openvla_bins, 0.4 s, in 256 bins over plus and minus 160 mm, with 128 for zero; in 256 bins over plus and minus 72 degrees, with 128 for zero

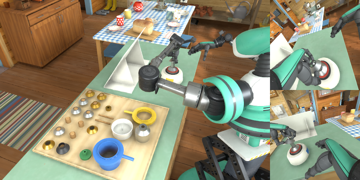R 414 -230 1427, -57 82 2, -68 -48 55, 96, tips 15 -12 123, 21 106 124, 4 106 125, -13 107 122, -28 104 102. L 249 -188 1351, 13 76 64, 15 62 -77, 25, tips 15 -19 107, 17 -74 107, 6 -45 63, -10 -43 56, -22 -42 51. Base. Camera 858, 0 -78 -63

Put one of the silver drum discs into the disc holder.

128 128 128 128 128 128 255 128 128 128 128 128 128 128 128 128 128 128 128 128 128 128 129 132 132 129 126 132 27 128 128 128 128 128 128 128 128 128 128 128 128 128 128 128 128 128 128
